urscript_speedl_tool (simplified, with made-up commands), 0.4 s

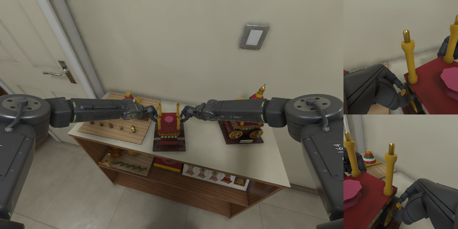R 51 535 494, -51 86 -6, -14 -1 99, 6, tips 13 27 105, 13 53 106, 5 38 55, -9 36 48, -18 35 44. L -77 534 495, 46 88 -5, -8 -2 -100, 6, tips 13 -25 105, 14 -50 106, 5 -38 53, -9 -36 47, -18 -35 43. Base. Head 0 45. Camera 607, 0 71 70, 100 0 0

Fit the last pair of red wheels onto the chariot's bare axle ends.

right: speedl(in_tool([-0.009, -0.040, -0.087, -0.04, 0.00, 0.07]), a=5)
right: rq_move(206)
right: set_thumb([0.000, -0.013, 0.000])
right: set_index([0.000, 0.011, 0.000])
right: set_middle([0.000, -0.002, 0.019])
right: set_ring([0.000, -0.008, 0.012])
right: set_little([-0.001, -0.005, 0.012])
left: speedl(in_tool([-0.016, 0.037, -0.083, -0.04, 0.00, 0.06]), a=5)
left: rq_move(204)
left: set_thumb([-0.003, 0.013, -0.001])
left: set_index([-0.002, -0.020, -0.003])
left: set_middle([0.000, 0.000, 0.011])
left: set_ring([0.000, 0.005, 0.014])
left: set_little([-0.001, 0.003, 0.014])
set_base([0.000, 0.000, 0.000])
set_head([0.00, 0.00])
